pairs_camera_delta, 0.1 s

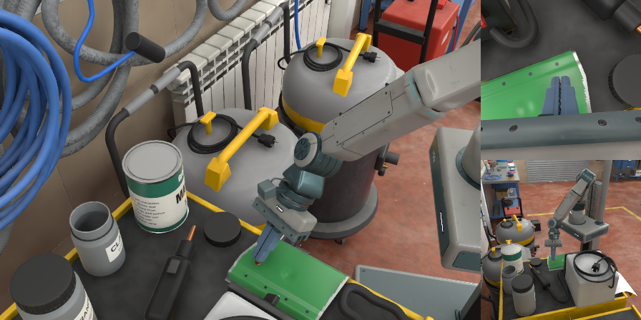R 38 178 932, -45 84 31, -64 -54 54, 1. Camera 1760, 0 -71 -71

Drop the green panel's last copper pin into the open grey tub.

position x=+0 y=-12 z=-12 grip=-1
